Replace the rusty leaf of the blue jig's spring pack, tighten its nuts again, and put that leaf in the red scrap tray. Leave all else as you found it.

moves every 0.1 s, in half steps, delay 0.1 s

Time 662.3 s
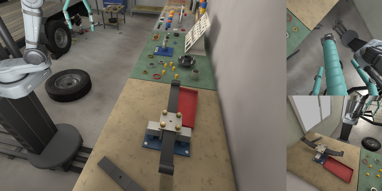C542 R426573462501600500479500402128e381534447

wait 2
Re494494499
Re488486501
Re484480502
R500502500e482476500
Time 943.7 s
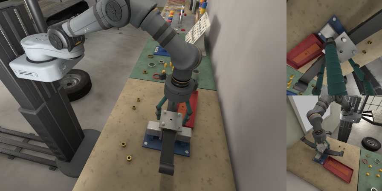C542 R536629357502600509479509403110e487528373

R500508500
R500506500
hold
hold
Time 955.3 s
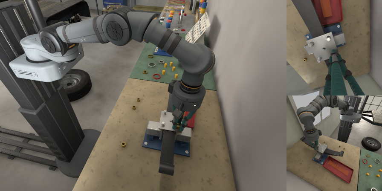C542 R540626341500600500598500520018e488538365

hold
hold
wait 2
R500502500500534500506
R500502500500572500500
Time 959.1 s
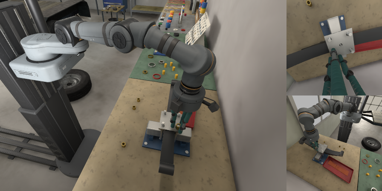C542 R540627341500600500466500594028e491548373

R500500500500390500500
R500500500502390500500
R500500500502390500500
R500498498502392500500
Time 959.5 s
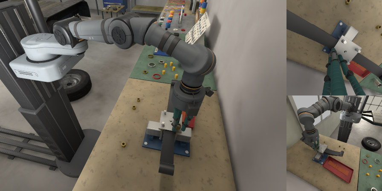C542 R540626341500600500407500538028e490544372

R500498500502392500500
R500500500500390500500
R500500500500390500500
R500500500502390500500
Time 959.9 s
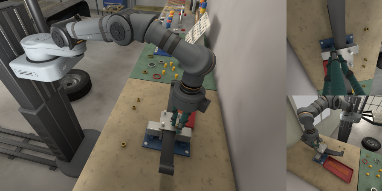C542 R540626341500600500410500457028e490540370

R500500500502390500500
R500500500502390500500
R500500500502392500500
R500500500500390500500
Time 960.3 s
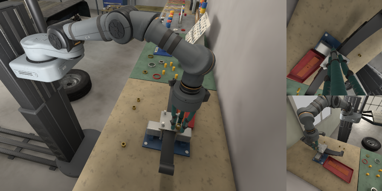C542 R540626341500600500482500402028e489538367

R500500500500390500500
R500498500502390502500
R500500500502390502500
R500500500500390500500
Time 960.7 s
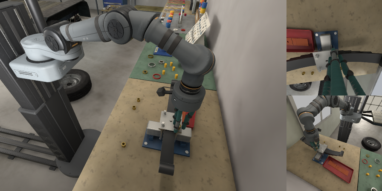C542 R540626341500600500552500415028e489538366

R498500500500392500500
R500500500502394500500
R500500500502404500500
R500500500500422500486
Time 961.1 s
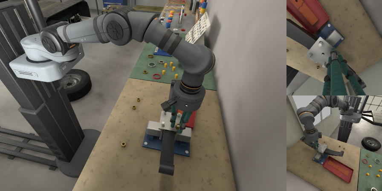C542 R540626341500600500598500480028e488538365

R500500500500452500500
R500500500500480500500
R500500500500494500500
hold
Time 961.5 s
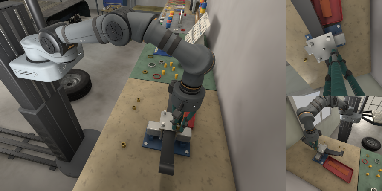C542 R540626341500600500598500520019e488538364

hold
hold
hold
R500500500500536500500
R500500500500572500500
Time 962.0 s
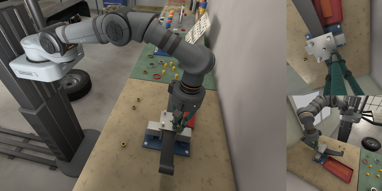C542 R540626341500600500599500517018e488538364

R500500500500594500500
R500500500500604500500
R500500500500610500500
R500500500498610500500
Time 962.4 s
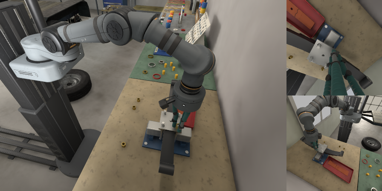C542 R540626341500600500585500447018e488538365

R500500500498610500500
R500500500500608500500
R500500500500610500500
R500500500498610500500e506506515
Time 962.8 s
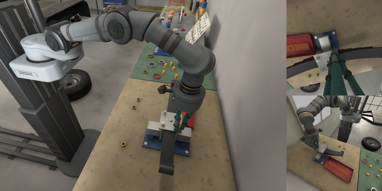C542 R540626341500600500507500400018e489538367

R500500500498610500500
R500500500498610500500
R500500500500610500500
R500500500500610500500
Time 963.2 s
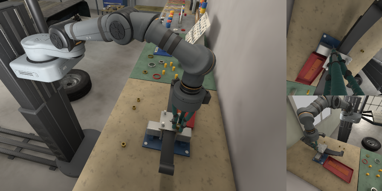C542 R540626340500600500430500428018e490540369

R500500500498610500500
R500500500498610500500
R500500500498610500500
R500500500498610500500
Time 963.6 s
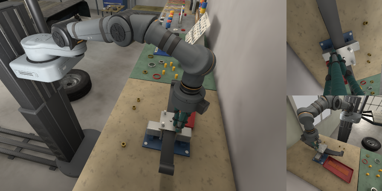C542 R540626340500600500400500493018e490541370

R500500500498610500500e503520512
R500500500498610500500
R500500500498610500500
R500500500498610500500
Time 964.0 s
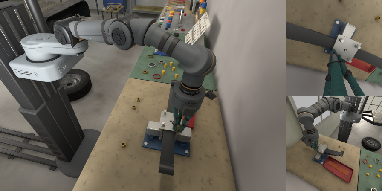C542 R540626340500600500435500576018e490546372

R500500500498610500500
R500500500498608500500
R500500500498598500500
R500500500500582500510
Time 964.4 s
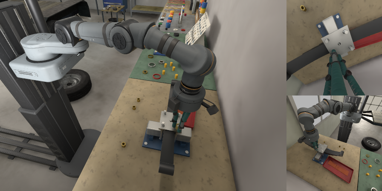C542 R540626340500600500501500600018e491549373

R500500500500546500500e498514502
R500500500500506500500
R500502502500466500500
R500500500500434500500
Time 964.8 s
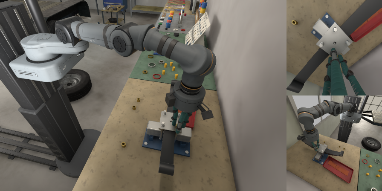C542 R540626340500600500524500597028e491552373

R500500500500410500500
R500500500500398500500
R500500500500392500500
R500498500500390500500
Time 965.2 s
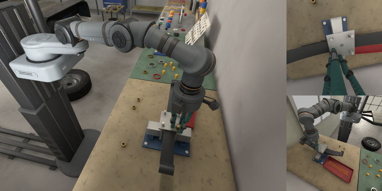C542 R540626341500600500447500585028e491546373

R500500500502390500500
R500500498502390500500
R500500498500390500500e499488496
R500500500500390500500
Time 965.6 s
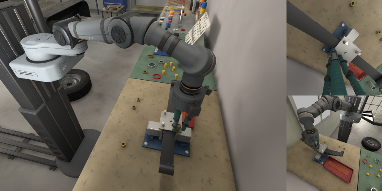C542 R540626340500600500404500528028e490543371

R501500504502390500500
R500500500502392500500
R499500496500390500500
R500500500500390500500
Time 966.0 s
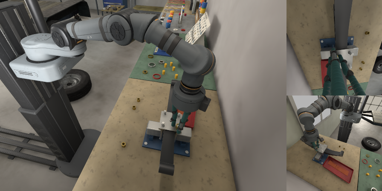C542 R540626340500600500415500448028e490540370

R500498502502390500500
R498500500502390502500
R498500498502390502500
R500500500502392500500
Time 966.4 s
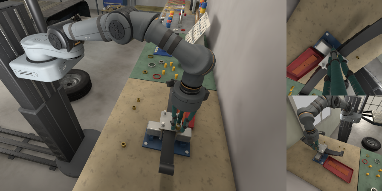C542 R540626341500600500482500402028e490539368

R500500500502392500500
R500500500500390500500
R500500500500390500500
R500500500502390500500
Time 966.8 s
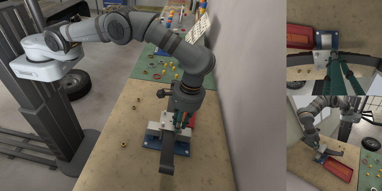C542 R540626341500600500568500427028e489538366

R500500500502390500500
R500500500500394500500
R500500500500404500500
R500500500500422500486
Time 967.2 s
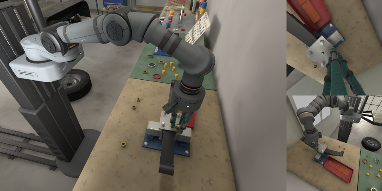C542 R540626341500600500599500489028e488538365

R500500500500452500500
R500500500500480500500
R500500500500494500500
hold
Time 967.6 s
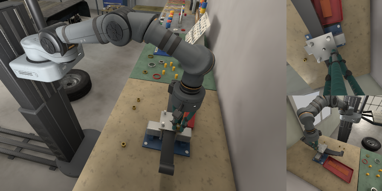C542 R540626341500600500598500520019e488538364

hold
R500500500500536500500
R500500500500574500500
R500500500500594500500
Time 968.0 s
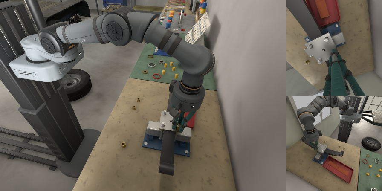C542 R540626341500600500600500502018e488538364

R500500500500604500500
R500500500500608500500
R500500500500610500500
R500500500500610500500
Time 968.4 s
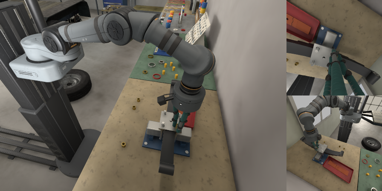C542 R540626341500600500572500431018e488538365

R500500500498610500500
R500500500498610500500
R500500500500610500500
R500500500500610500500
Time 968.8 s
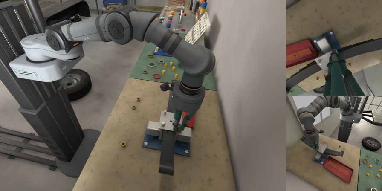C542 R540626341500600500497500400018e489538367

R500500500498610500500e506510515
R500500500498610500500
R500500500498610500500
R500500500500610500500
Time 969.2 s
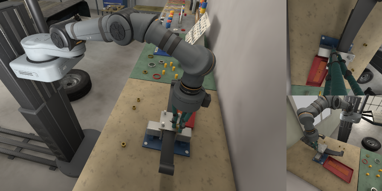C542 R540627341500600500423500436018e490540369

R500500500500610500500
R500500500498608500500
R500500500498610500500
R500500500498610500500
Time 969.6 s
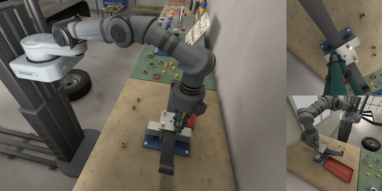C542 R540627340500600500401500514018e490542371

R500500500498610500500
R500500500498610500500
R500500500498610500500e502528510
R500500500498610500500
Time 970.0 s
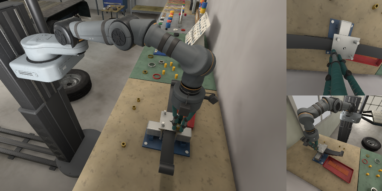C542 R540627340500600500444500583018e490545372

R500500500498608500500
R500500500498598500500
R500500500500582500510
R500500500500546500500
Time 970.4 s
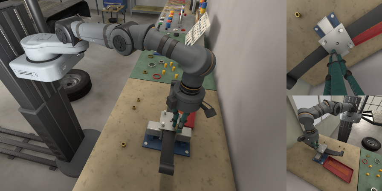C542 R540627340500600500517500598018e491551373

R500500500500504500500
R500502502500464500500
R500502500500436500500
R500500500500412500500
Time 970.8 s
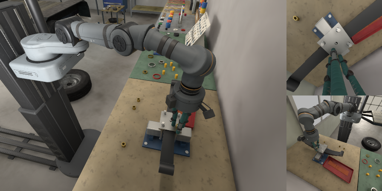C542 R540627341500600500512500599028e491551373

R500498500500396500500
R500500500500392500500
R500500500502392500500
R500500500502390500500
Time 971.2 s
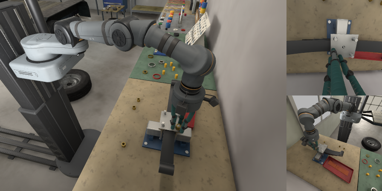C542 R540627341500600500439500579028e491546373

R500498498500390500500
R500500500500390500500
R500500500502390500500e499494494
R500500500502390500500
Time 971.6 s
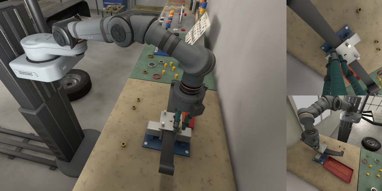C542 R540627341500600500400500508028e490542371

R500500500502390500500
R500500500500392500500
R500500498500390500500
R498500500502390500500
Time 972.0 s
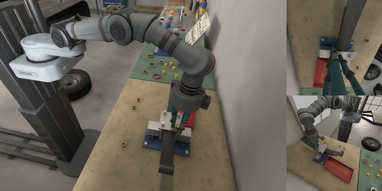C542 R540627340500600500427500431028e490540370

R500500500502390500500
R500498500500390500500
R500500500500392502500
R500500500502392502500
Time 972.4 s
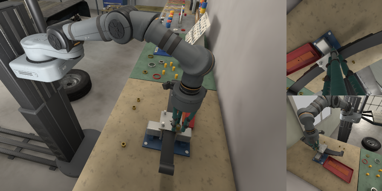C542 R540627341500600500503500400028e489538368

R500500500502390500500
R498500500502390500500
R498500500500390500500
R500500500500390500500
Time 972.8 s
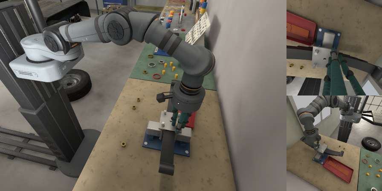C542 R540627341500600500582500443028e488538365

R502500500502394500500
R500500500502406500500
R500500500500422500486
R500500500500450500500
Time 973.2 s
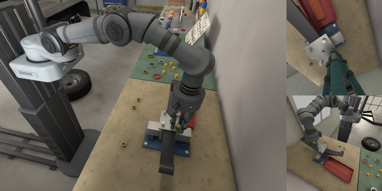C542 R540627341500600500600500504029e488538364

R500500500500478500500
hold
hold
R500500500
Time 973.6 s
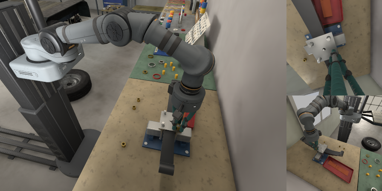C542 R540627341500600500598500521019e488538364

hold
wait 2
R500500500500534500500
R500500500500572500500
R500500500500594500500
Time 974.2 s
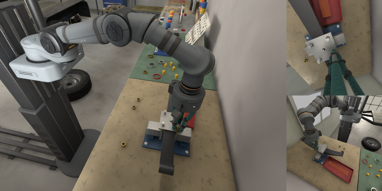C542 R540627341500600500600500510019e488538364

R500500500500604500500
R500500500498608500500
R500500500498610500500
R500500500500610500500
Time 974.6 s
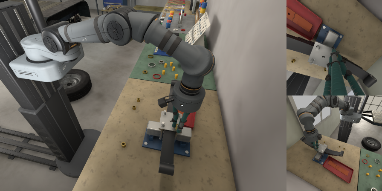C542 R540627341500600500572500430018e489538366

R500500500500610500500
R500500500500610500500
R500500500500610500500
R500500500498610500500
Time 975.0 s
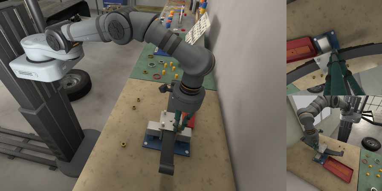C542 R540627341500600500507500400018e489538367

R500500500498610500500
R500500500500610500500
R500500500500610500500
R500500500498610500500e503512514
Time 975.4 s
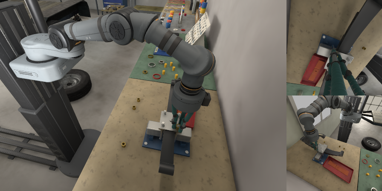C542 R540627341500600500431500428018e490539368

R500500500498610500500
R500500500498610500500
R500500500498610500500
R500500500498610500500
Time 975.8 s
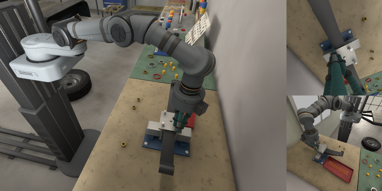C542 R540627340500600500401500514018e490543371

R500500500498610500500
R500500500498608500500e502526510
R500500500498608500500
R500500500498610500500
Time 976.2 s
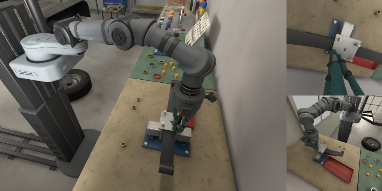C542 R540627340500600500435500576018e491546372

R500500500498608500500
R500500500498600500500
R500500500500584500510
R500500500500546500500
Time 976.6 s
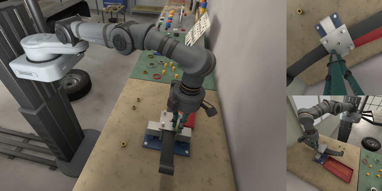C542 R540627340500600500510500600018e491550373

R500502500500504500500
R500502502500464500500
R500500502500434500500
R500500500500412500500
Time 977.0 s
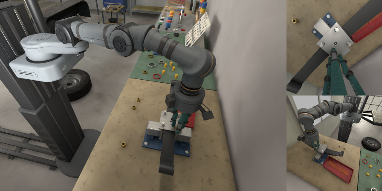C542 R540627340500600500519500598028e491551373

R500500498500398500500
R500500498500392500500
R500498500502390500500
R500500500502390500500e498484492
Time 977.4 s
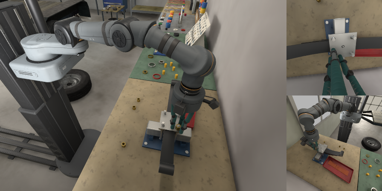C542 R540627340500600500448500585029e491546373

R500500500502390500500
R500500502500390500500
R500498500500390500500
R500500500502390500500
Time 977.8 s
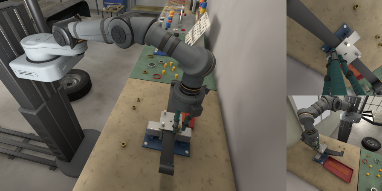C542 R540627341500600500402500518029e490543371

R500500498502390500500
R500500498502392500500
R500500500502392500500
R500500500500390500500
